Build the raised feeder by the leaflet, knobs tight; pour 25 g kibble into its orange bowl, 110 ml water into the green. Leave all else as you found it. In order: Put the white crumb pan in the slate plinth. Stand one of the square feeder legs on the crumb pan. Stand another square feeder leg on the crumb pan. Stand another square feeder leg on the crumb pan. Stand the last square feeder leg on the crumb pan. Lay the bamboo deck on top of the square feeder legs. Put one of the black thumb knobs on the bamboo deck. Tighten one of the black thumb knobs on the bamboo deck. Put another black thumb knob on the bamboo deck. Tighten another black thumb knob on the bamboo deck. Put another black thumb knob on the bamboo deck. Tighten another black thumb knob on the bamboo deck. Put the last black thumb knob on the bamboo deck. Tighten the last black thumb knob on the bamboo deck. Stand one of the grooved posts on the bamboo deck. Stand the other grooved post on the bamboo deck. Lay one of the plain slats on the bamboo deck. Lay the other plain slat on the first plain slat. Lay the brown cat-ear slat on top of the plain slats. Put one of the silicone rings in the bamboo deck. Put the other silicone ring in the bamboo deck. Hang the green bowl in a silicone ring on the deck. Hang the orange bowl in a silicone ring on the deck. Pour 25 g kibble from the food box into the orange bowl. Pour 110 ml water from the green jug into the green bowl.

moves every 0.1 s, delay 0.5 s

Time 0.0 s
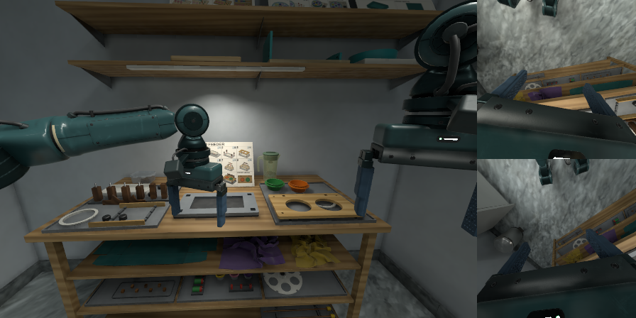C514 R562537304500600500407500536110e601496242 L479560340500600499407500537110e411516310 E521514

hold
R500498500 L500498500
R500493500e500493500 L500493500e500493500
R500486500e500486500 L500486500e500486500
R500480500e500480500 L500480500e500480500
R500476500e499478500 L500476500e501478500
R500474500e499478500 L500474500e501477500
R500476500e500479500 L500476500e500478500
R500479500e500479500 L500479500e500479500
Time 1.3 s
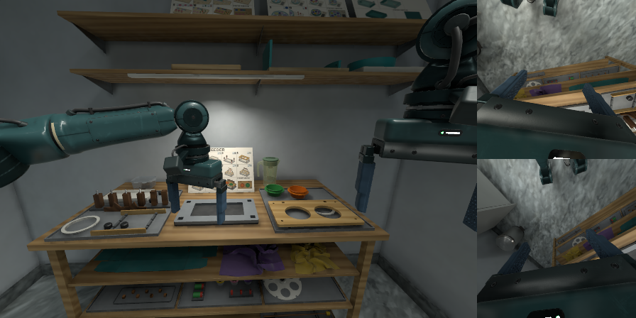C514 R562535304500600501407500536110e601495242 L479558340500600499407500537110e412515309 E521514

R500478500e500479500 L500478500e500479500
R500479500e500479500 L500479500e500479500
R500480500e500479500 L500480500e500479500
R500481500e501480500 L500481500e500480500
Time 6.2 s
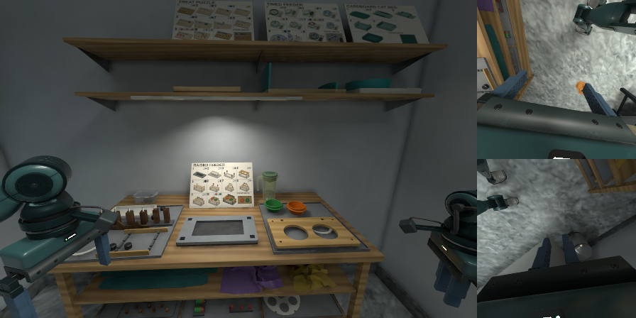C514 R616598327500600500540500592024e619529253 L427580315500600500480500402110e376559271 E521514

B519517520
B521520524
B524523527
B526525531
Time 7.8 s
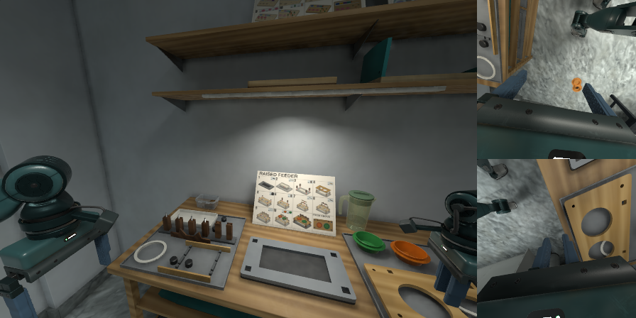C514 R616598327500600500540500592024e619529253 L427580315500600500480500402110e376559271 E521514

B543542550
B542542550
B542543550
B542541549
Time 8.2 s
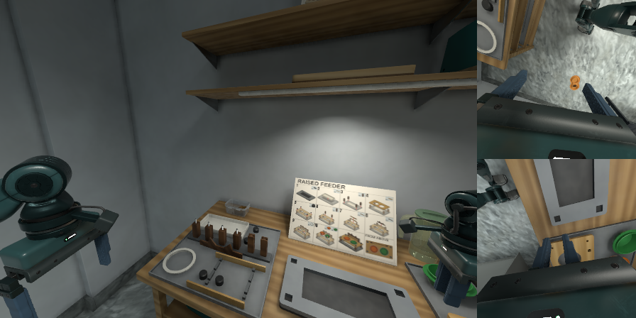C514 R616598327500600500540500592024e619529253 L427580315500600500480500402110e376559271 E521514

B541541548
B540540547
B539539545
B537536543
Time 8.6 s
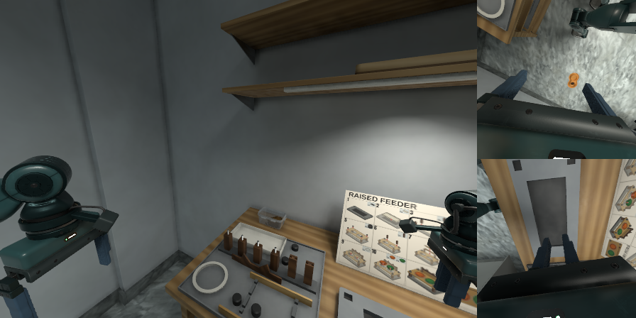C514 R616598327500600500540500592024e619529253 L427580315500600500480500402110e376559271 E521514

B536535542
B534533540
B532531537
B531529535
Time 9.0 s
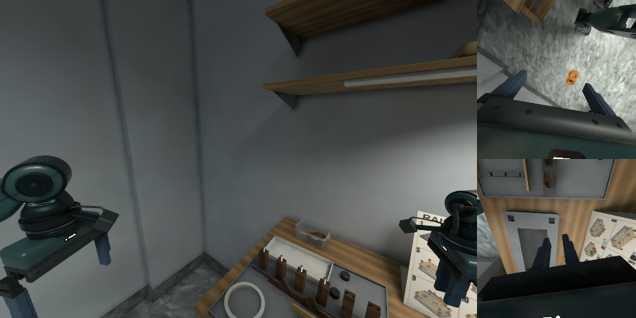C514 R616598327501600500540500592024e619529253 L427581315500600500480500402110e376559271 E521514

B528527532
B526525530
B523522527
B520519523
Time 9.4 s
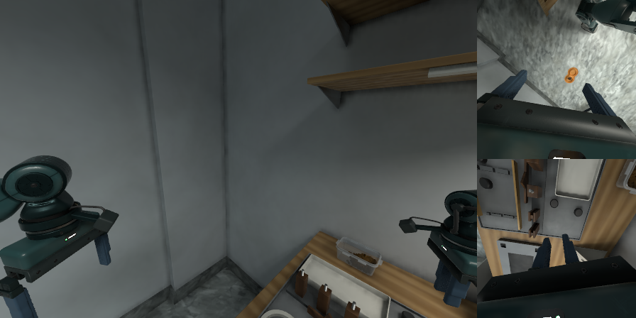C514 R616598327500600500540500592024e619529253 L427580315500600500480500402110e376559271 E521514

B518517520
B515514517
B511511513
B508508510
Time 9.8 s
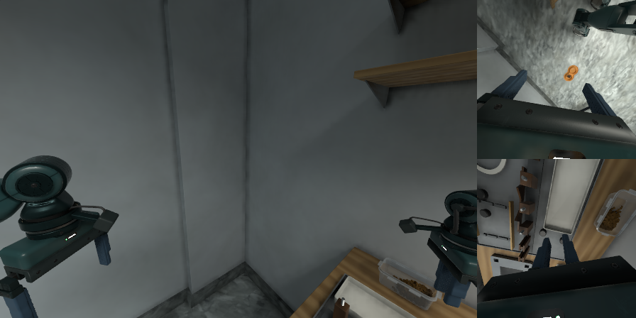C514 R616598327501600500540500592024e619529253 L427581315500600500480500402110e376559271 E521514

B505505506
hold
hold
hold
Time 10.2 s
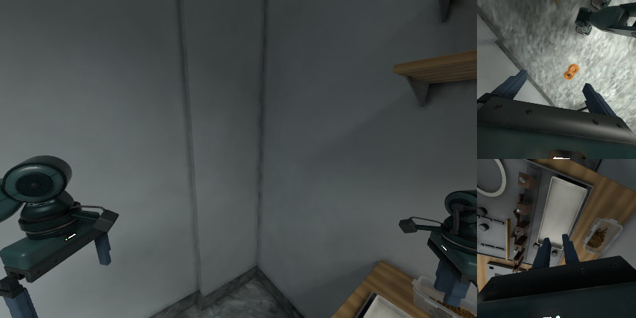C514 R616598327501600500540500592024e619529253 L427581315500600500480500402110e376559271 E521514

hold
hold
E499501
E485507
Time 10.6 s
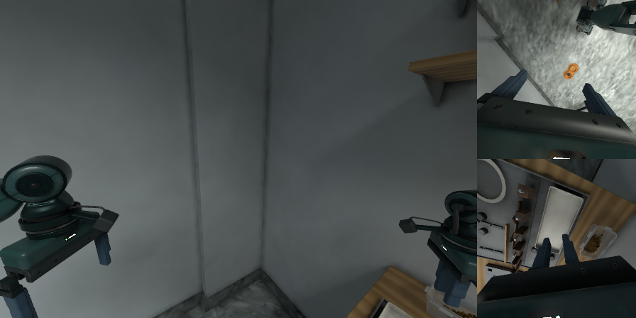C514 R616598327501600500540500592024e619529253 L427580315500600500480500402110e376559271 E521514

E459520
E424537
E393553
E369564
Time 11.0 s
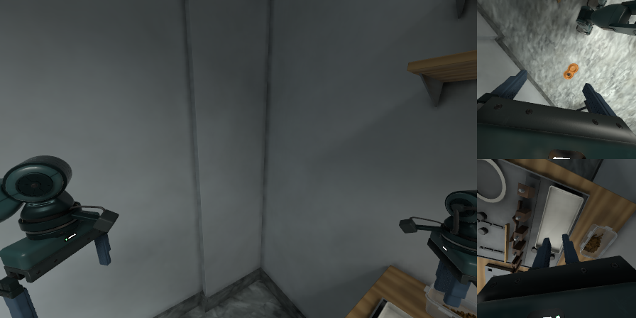C514 R616598327500600500540500592024e619529253 L427580315500600500480500402110e376559271 E521514

E360569
E365566
E385557
E417541
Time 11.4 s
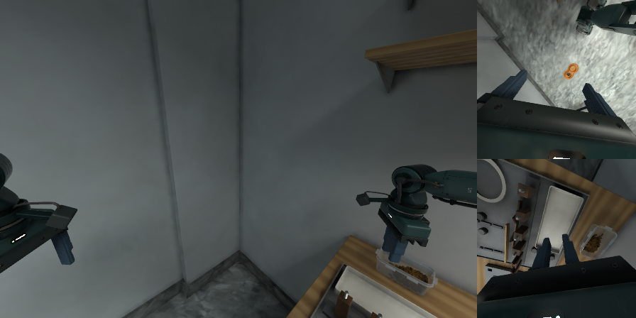C521 R588595352500600500516500599024e609526281 L408578293500600500505500400110e369556238 E507521

hold
hold
hold
hold
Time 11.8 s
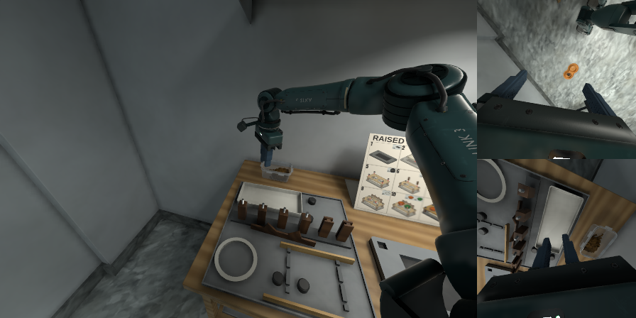C537 R507589379500600500460500592024e563520332 L388572232500600500559500419110e385550165 E474537

hold
hold
hold
R503508506500505500500e502508502
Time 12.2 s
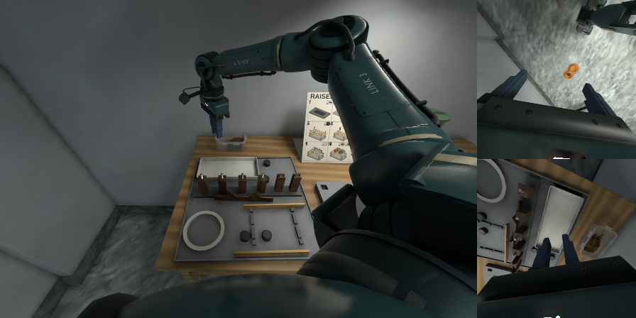C542 R483588379500600500446500584024e546518341 L389570215500600500571500429110e396548148 E465542

R506518512500510500500e501517505
R509526518500514500500
R510529520500517500500
R511530522500518500500
R511531522501518500500
R511530521501518500500
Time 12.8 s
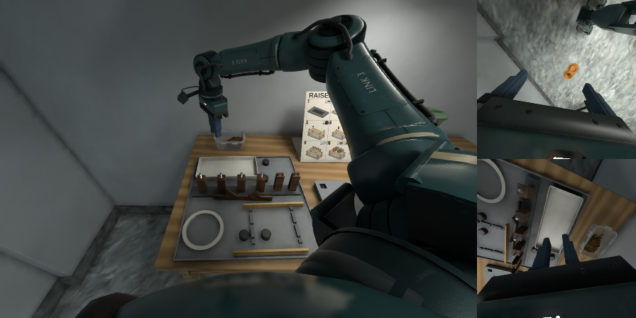C542 R483590380500600500450500586024e546522342 L389570215500600500571500429110e397548148 E465542

R510529520501517500500
R508524517500514501500
R506518513500510501500
R503509507501506500500
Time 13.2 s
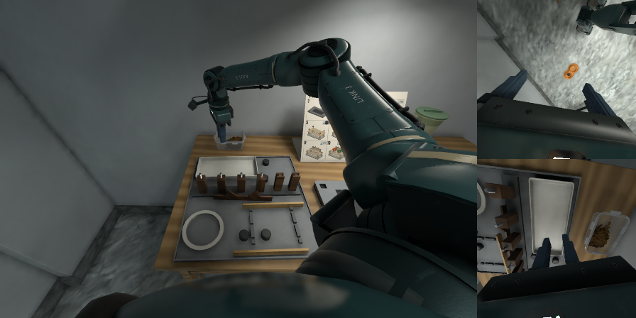C542 R488602389500600499472501596024e543530343 L389570214500600500571500429110e397548147 E465542

hold
hold
R498510497500499500500
R495522495
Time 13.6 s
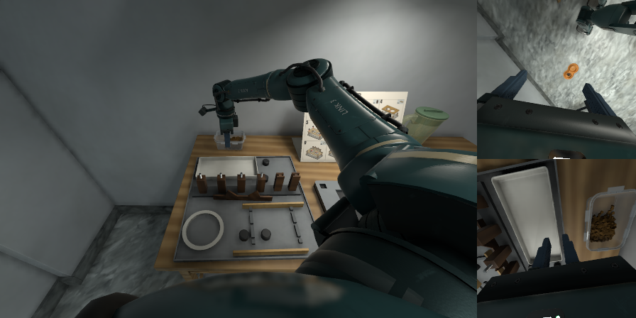C542 R491614397500600499495501600024e540538344 L389570214500600500571500429110e397548147 E465542

R495528495
R497526498
R499523499
R500519500
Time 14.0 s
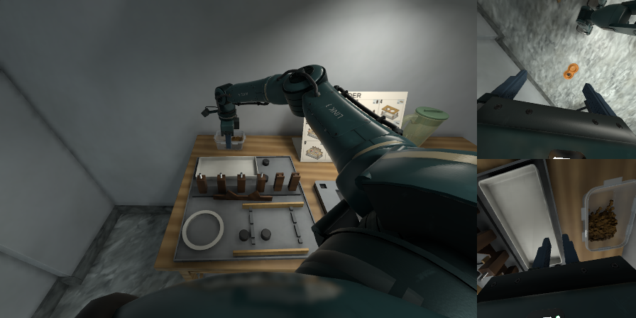C542 R492615398500600500498500600024e539539344 L389570214500600500571500429110e397548148 E465542

R500512500
hold
hold
R500499500500500500476
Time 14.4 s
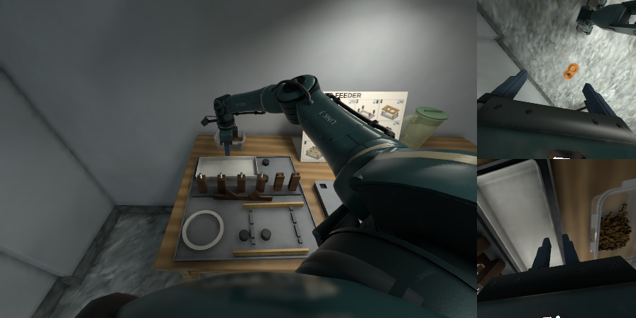C542 R490626396500600500498500600024e536545344 L389570214500600500571500429110e397548147 E465542

hold
hold
hold
hold
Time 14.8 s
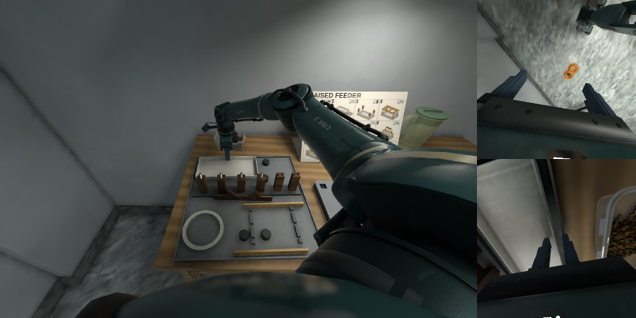C542 R490631396500600500498500600024e536547344 L389570214500600500571500429110e397548147 E465542

hold
hold
hold
R500484501 L499500499
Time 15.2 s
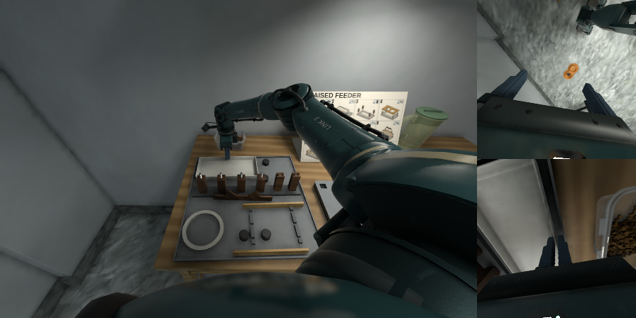C542 R490630396500600500498500600003e536547344 L389570214500600500571500429110e397548147 E465542

R500467500 L498500497
R499453499
R499447496500499500500e511467500
R498446489499496500500e515464497
R497449480499493500500
R495455470499489500500
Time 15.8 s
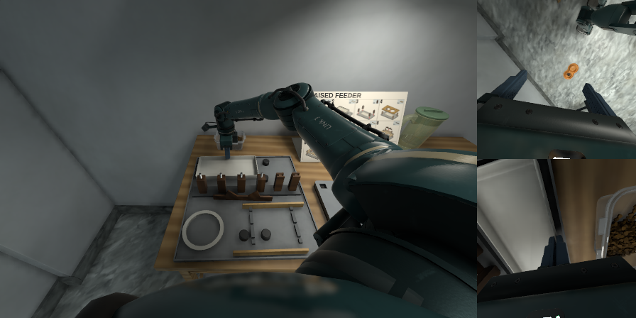C542 R490626396500600500498500600003e538543344 L389570214500600500571500429110e397548147 E465542

R494461463499486500500
R495470466499487500500
R496479474499490500500
R498490486
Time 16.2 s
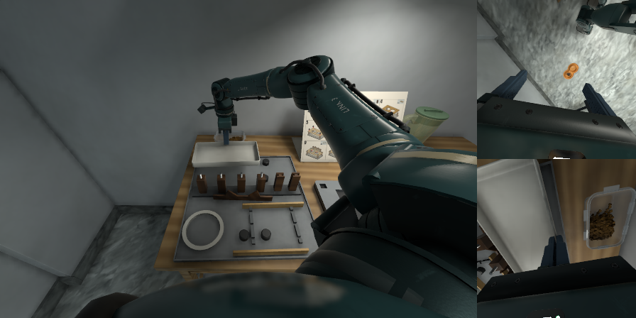C542 R490605393500600500494500600003e544529343 L388570214500600500571500430110e397548147 E465542

hold
hold
hold
B499499499
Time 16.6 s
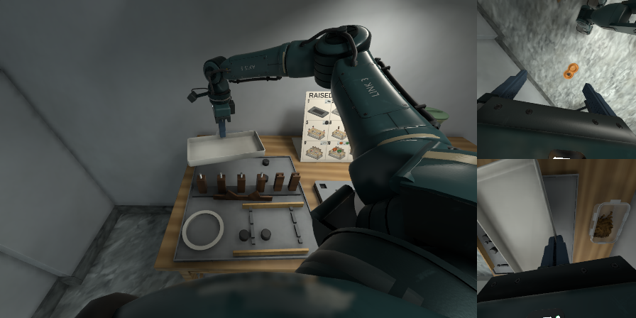C542 R488589380500600501476499597003e551520341 L388570214500600500571500429110e397548147 E465542

B497496494
B493489485
B488482475
B483475466
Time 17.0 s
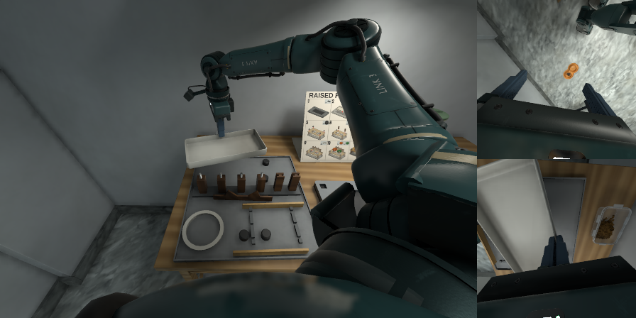C542 R487588377500600500473500596003e552519341 L388570214500600500571500429110e397548147 E465542

B479471459
B477468456
B478468456
B479470457
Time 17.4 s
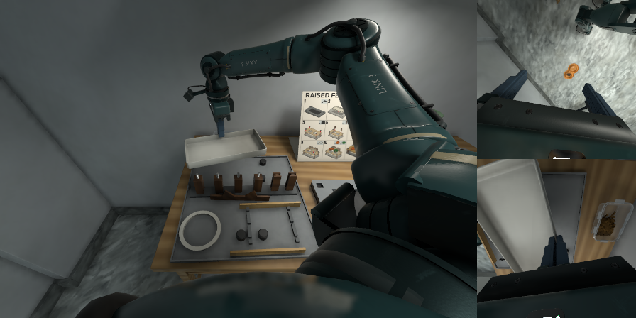C542 R487588377500600500473500596003e555519341 L388570214500600500571500429110e398548148 E465542

B481474462
B485479469
B489485478
B495492489
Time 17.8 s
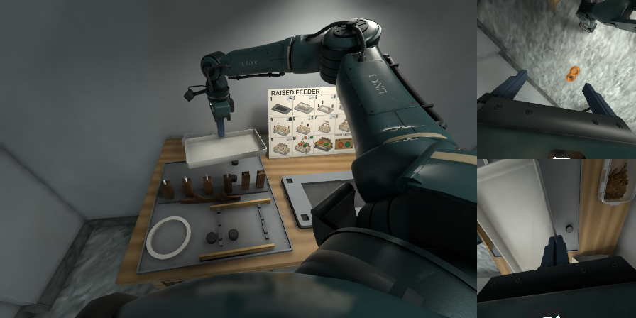C542 R487588377500600500473500596003e556520340 L388570214500600500571500429110e398548149 E465542

B499496495
B500493492
B498486483
B497478474
